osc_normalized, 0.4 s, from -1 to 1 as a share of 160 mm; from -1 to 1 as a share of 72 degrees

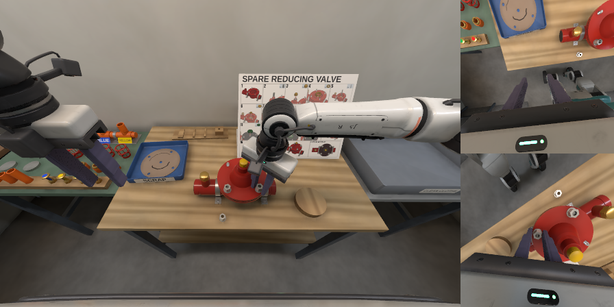R 396 -93 127, 0 0 -100, 65 76 0, 27. L 329 270 278, 0 0 -100, 0 -100 0, 55. Base. Head 0 48. Camera 149 0 561, 67 0 -74, 0 -100 0

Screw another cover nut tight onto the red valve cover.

[-0.001, -0.003, 0.002, -0.001, 0.001, 0.696, 0.58, 0.000, 0.000, 0.000, 0.000, 0.000, 0.000, 0.14, 0.000, 0.000, 0.000, 0.000, 0.000]
